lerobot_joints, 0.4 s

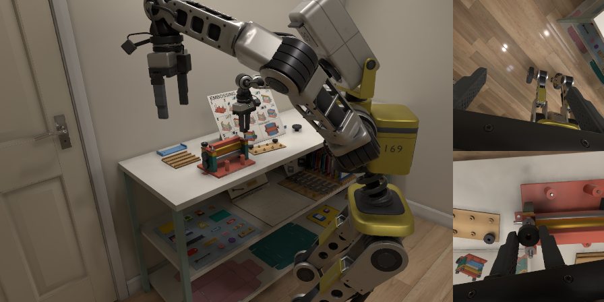R joints 94 68 -87 99 -88 96 -123, 437 -365 163, 1 -1 -100, 45 90 0, 29. L joints -33 147 49 59 130 -111 16, 458 316 442, 0 0 -100, 0 -100 0, 110. Torso joints 373. Base. Camera 157 985 622, 24 -89 -38, -97 -25 -5
{"right_j1.pos": 94.1, "right_j2.pos": 68.3, "right_j3.pos": -86.7, "right_j4.pos": 98.7, "right_j5.pos": -88.2, "right_j6.pos": 96.5, "right_j7.pos": -123.1, "right_grip.pos": 26, "left_j1.pos": -32.6, "left_j2.pos": 146.6, "left_j3.pos": 48.9, "left_j4.pos": 58.9, "left_j5.pos": 130.4, "left_j6.pos": -111.0, "left_j7.pos": 15.8, "left_grip.pos": 100, "t1.pos": 373.0, "forward.pos": 0.0, "left.pos": 0.0, "turn_left.pos": 0.0}

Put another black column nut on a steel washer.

{"right_j1.pos": 93.6, "right_j2.pos": 68.4, "right_j3.pos": -86.8, "right_j4.pos": 98.9, "right_j5.pos": -88.5, "right_j6.pos": 96.0, "right_j7.pos": -123.0, "right_grip.pos": 14, "left_j1.pos": -32.6, "left_j2.pos": 146.4, "left_j3.pos": 48.8, "left_j4.pos": 59.4, "left_j5.pos": 130.4, "left_j6.pos": -110.7, "left_j7.pos": 16.0, "left_grip.pos": 100, "t1.pos": 374.2, "forward.pos": 0.0, "left.pos": 0.0, "turn_left.pos": 0.0}
